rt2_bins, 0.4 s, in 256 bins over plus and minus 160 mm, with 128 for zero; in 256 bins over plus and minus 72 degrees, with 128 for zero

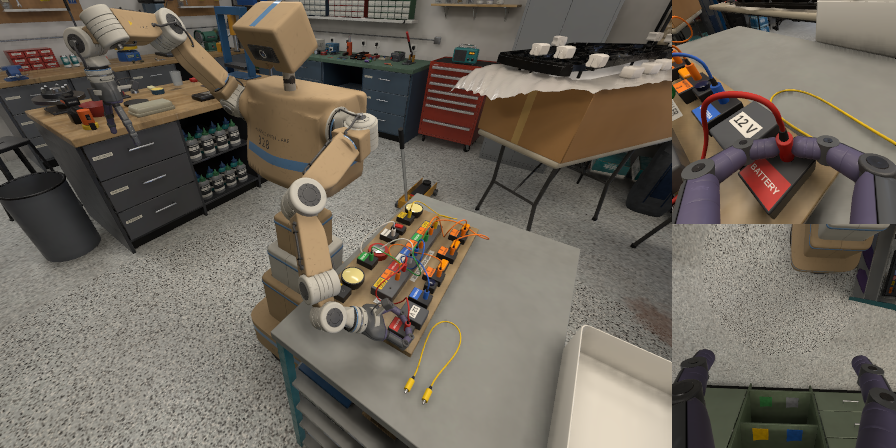R 429 -290 1225, 2 0 -100, 0 100 0, 126, tips 0 -74 146, 0 74 147. L 266 608 884, -69 58 -43, 67 73 -8, 7, tips 0 14 129, 0 -10 129. Base. Camera 744 729 1551, -64 -48 -60, -60 80 0

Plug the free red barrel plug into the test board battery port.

0 128 128 128 128 128 128 0 128 128 128 128 128 128 128 128 128 128 128 128 214 128 141 133 128 110 135 128 128 128
